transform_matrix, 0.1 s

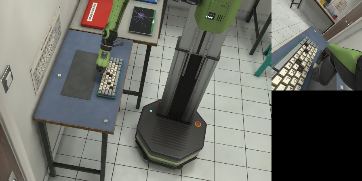R 177 -504 61, 0 -17 -98, 99 12 -2, 5, tips 18 32 107, 18 59 108, 7 45 63, -10 43 56. Base. Camera 1375 -138 1517, -61 -8 -79, -26 96 10
matrix: -0.119 0.993 0.004 0.177 0.978 0.117 -0.173 -0.504 -0.172 -0.017 -0.985 0.061; gripper: 0.005; thumb: 0.018 0.032 0.107; index: 0.018 0.059 0.108; middle: 0.007 0.045 0.063; ring: -0.010 0.043 0.056
base: 0.000 0.000 0.000

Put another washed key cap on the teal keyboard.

matrix: -0.118 0.993 0.010 0.170 0.977 0.117 -0.179 -0.466 -0.179 -0.011 -0.984 0.044; gripper: 0.000; thumb: 0.018 0.037 0.104; index: 0.019 0.053 0.105
